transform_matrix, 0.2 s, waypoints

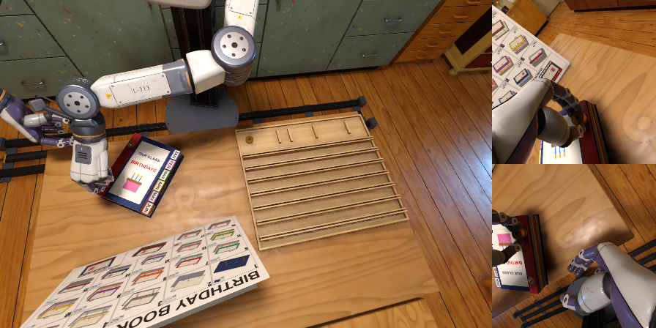R 539 -181 102, -34 84 -43, 45 -25 -85, 36, tips 15 22 125, 24 73 126, 6 72 125, -10 40 67, -21 39 60. L 653 -80 74, 0 0 -100, -100 5 0, 17, tips 15 -30 124, 24 -63 126, 7 -61 125, -10 -43 56, -22 -42 51. Base. Camera 815 269 656, -40 3 -92, -11 99 8
right matrix: 0.822 0.455 -0.344 0.539 0.489 -0.251 0.835 -0.181 0.294 -0.855 -0.429 0.102; gripper: 0.036; thumb: 0.015 0.022 0.125; index: 0.024 0.073 0.126; middle: 0.006 0.072 0.125; ring: -0.010 0.040 0.067; little: -0.021 0.039 0.060
left matrix: -0.046 -0.999 0.000 0.653 -0.999 0.046 -0.001 -0.080 0.001 0.000 -1.000 0.074; gripper: 0.017; thumb: 0.015 -0.030 0.124; index: 0.024 -0.063 0.126; middle: 0.007 -0.061 0.125; ring: -0.010 -0.043 0.056; little: -0.022 -0.042 0.051
base: 0.000 0.000 0.000

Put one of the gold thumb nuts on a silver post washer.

right matrix: 0.822 0.455 -0.344 0.539 0.489 -0.251 0.835 -0.181 0.294 -0.854 -0.429 0.101; index: 0.023 0.072 0.125; little: -0.021 0.040 0.059
left matrix: -0.046 -0.999 0.001 0.653 -0.999 0.046 -0.001 -0.080 0.001 -0.001 -1.000 0.070; gripper: 0.002; thumb: 0.017 -0.044 0.120; index: 0.022 -0.053 0.123; middle: 0.007 -0.056 0.123; little: -0.021 -0.042 0.051
